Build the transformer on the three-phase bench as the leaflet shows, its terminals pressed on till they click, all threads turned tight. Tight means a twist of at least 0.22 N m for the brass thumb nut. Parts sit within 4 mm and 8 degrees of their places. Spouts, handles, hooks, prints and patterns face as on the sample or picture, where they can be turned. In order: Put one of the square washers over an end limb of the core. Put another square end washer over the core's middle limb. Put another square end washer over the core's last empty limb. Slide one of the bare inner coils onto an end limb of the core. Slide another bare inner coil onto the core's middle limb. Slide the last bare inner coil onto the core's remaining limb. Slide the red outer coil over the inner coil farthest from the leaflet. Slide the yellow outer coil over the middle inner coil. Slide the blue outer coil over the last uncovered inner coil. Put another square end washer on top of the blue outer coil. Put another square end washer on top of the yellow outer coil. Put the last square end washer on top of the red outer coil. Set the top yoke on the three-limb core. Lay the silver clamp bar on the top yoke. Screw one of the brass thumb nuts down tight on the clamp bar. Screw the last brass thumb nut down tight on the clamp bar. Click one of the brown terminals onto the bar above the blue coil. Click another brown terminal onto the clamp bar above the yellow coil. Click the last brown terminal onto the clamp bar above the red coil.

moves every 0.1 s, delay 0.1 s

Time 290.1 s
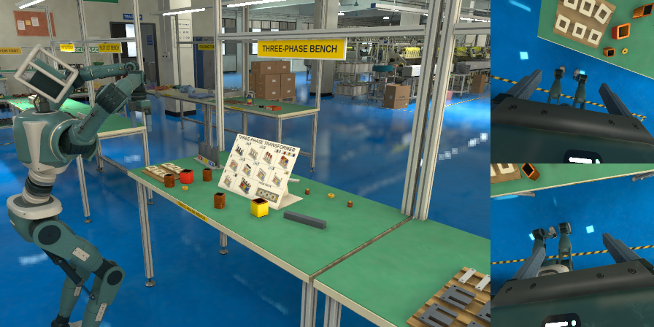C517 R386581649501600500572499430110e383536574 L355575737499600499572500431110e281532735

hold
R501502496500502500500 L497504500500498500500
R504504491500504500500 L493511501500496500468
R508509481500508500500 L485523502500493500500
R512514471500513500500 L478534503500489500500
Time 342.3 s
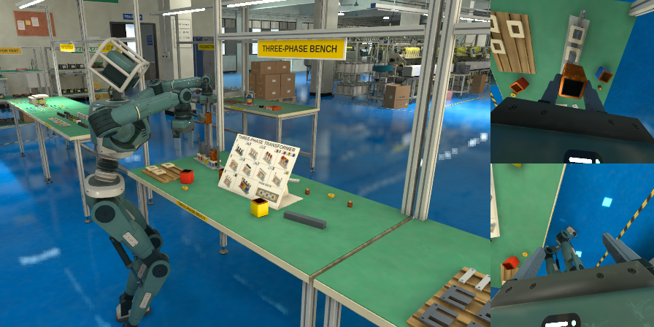C517 R439592600499600500475500403110e382554554 L441599808498600500585501553041e368553802

L499547500
L499547500
L499543500
L500533500
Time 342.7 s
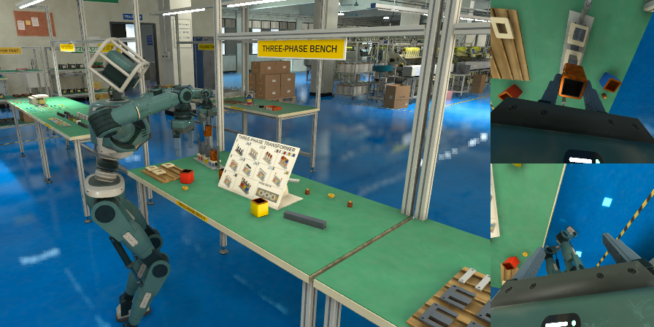C517 R439592600500600500475500403110e382554554 L441619809498600500585501553041e367561805

L500521500
L500510500
hold
hold
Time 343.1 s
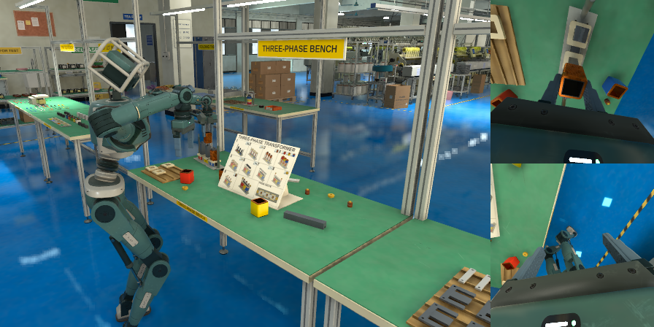C517 R439592600500600500475500403110e382554554 L441627808498600500585501553041e367565806

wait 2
L500501500
L500503499e499499500
L500506499e499500500
L500509500500501499500e501500500
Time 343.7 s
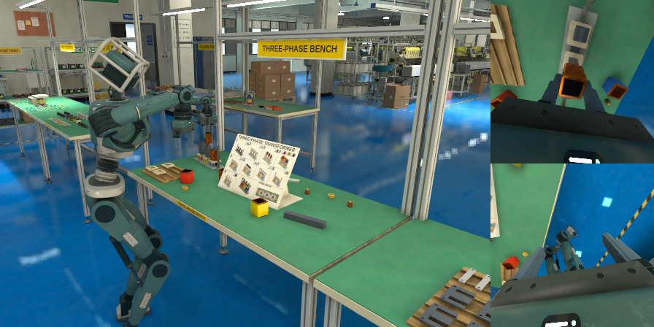C517 R439592600499600500475500403110e382553554 L441628808498600500585501553041e367565806

L500516500
L500522500
L500529500
L499533500
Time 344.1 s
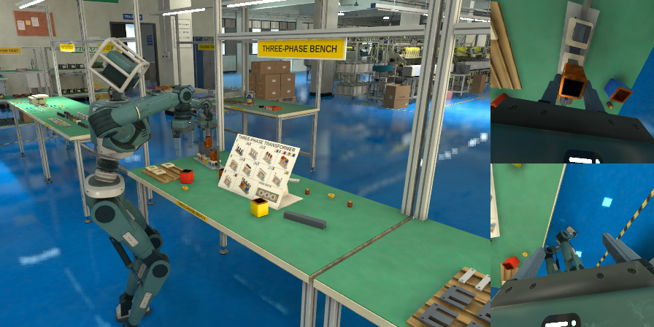C517 R439592600500600500475500403110e382554554 L441636808499600500585501553041e367567806

L500533500
L500529500
L500519500
L500510500
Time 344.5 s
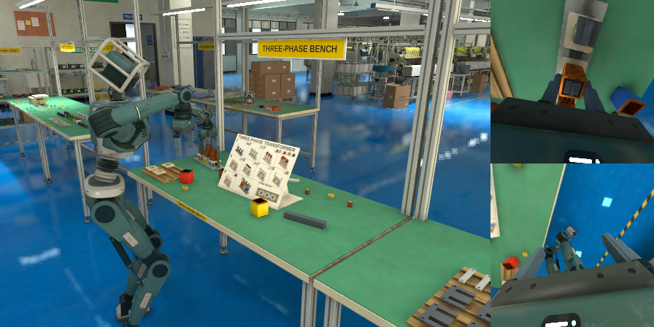C517 R439592600499600500475500403110e382554554 L440649808499600500585501553041e369573806

L500504500
hold
hold
L500501500500500500512
hold
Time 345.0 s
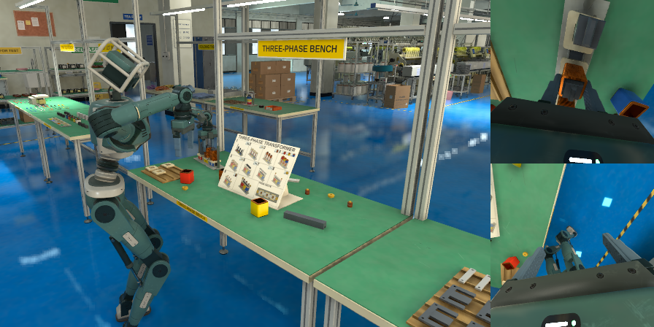C517 R439592600500600500475500403110e382554554 L440650808499600500585501553041e369574806

hold
hold
L500499499
L500491500
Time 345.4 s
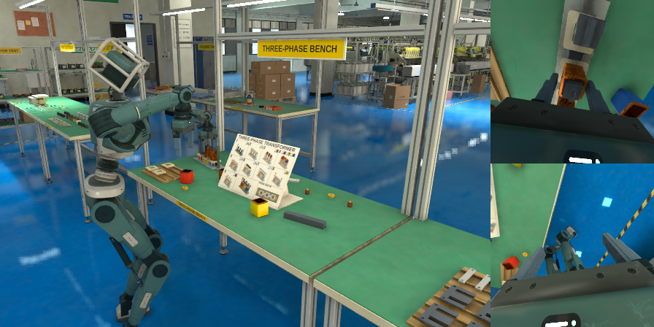C517 R439592600500600500475500403110e382554554 L440651808499600500585501553053e369574806

L500481499
L501471496500503500500
L502467492500507500506
L504472487499513501500
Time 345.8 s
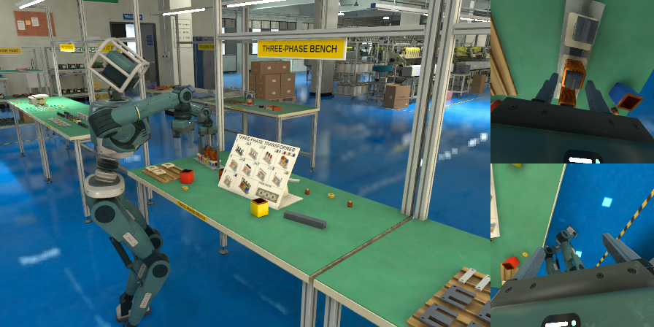C517 R439592600500600500475500403110e382554554 L441642807499600500587500550053e368571806

L505479482499517501500
L506485479500519500500
L505487479500519500500
L505487479500519500500e506491496
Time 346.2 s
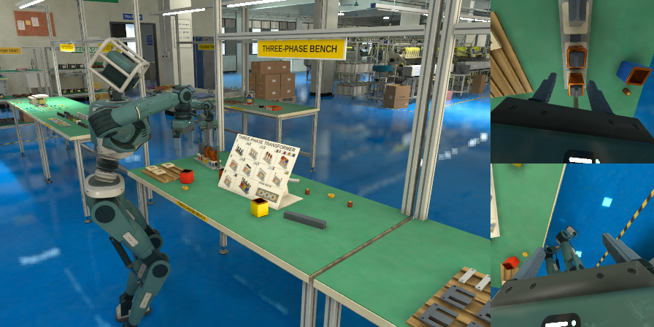C517 R439592600499600500475500403110e382554554 L443633800499600500596501528059e369568805

L506487479500519500500
L506487479500519500500
L506488479500519500500
L506489479500519500500
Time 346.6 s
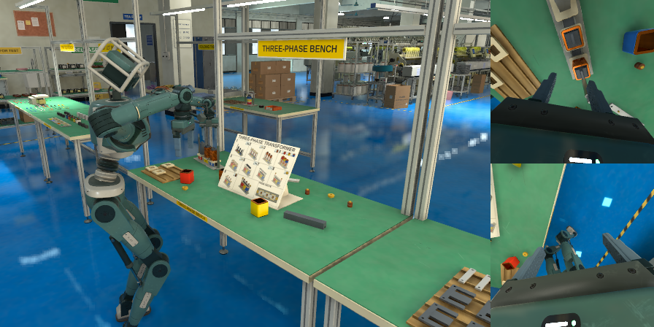C517 R439592600499600500475500403110e382553554 L445628791499600500600501500059e372564803

L506493479500519500500
L505497479499519500500
L505500479499519500500
L505503479500519500500
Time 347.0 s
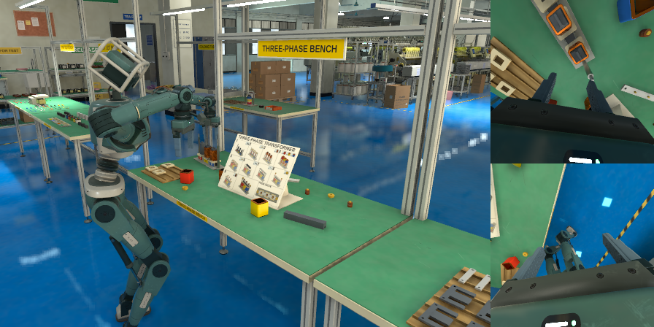C517 R439592600500600500475500403110e382553554 L447625782499600500596501473059e375563801

L506505479500519500500
L506508479500519500500
L506510480500519500500
L505510479500519500500
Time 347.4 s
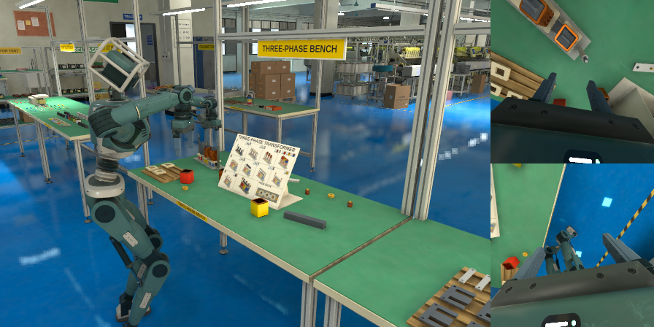C517 R439592600500600500475500403110e382553554 L450628773499600500585501447059e379564799

L506510479500519500500e511501492
L506511479500519500500
L505511480500519500500
L505511480500519500500
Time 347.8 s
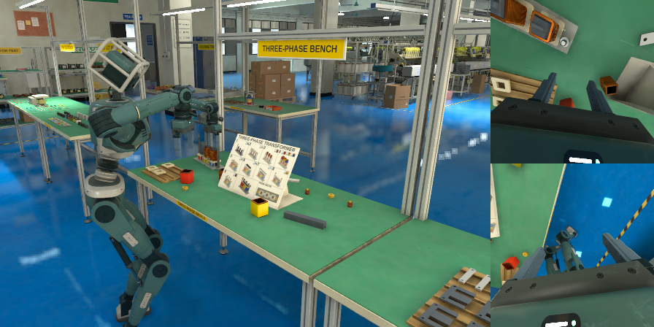C517 R439592600500600500475500403110e382554554 L452632765499600500567501426059e384565796

L506510479500519500500
L506510479500519500500
L505511479499519500500
L505511479499519500500
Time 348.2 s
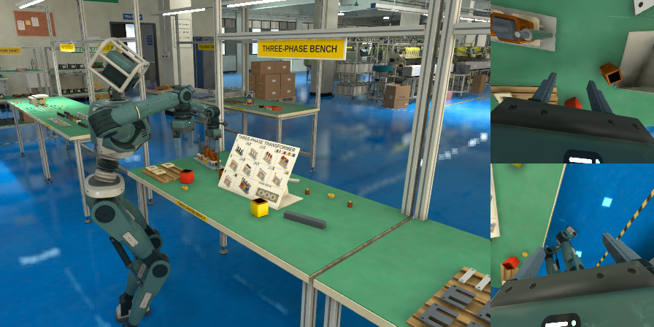C517 R439592600500600500475500403110e382554554 L454637756499600500544501410059e389568792

L506511479500519500500
L506510479500519500500
L505510479500519500500
L505511480500519500500
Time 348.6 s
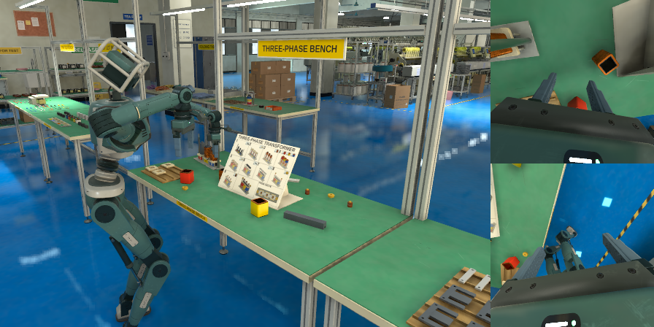C517 R439592600499600500475500403110e382554554 L456641747499600499518500402059e394571787

L506511480500519500500
L506510479500519500500
L505510479500519499500
L505510479500518499500
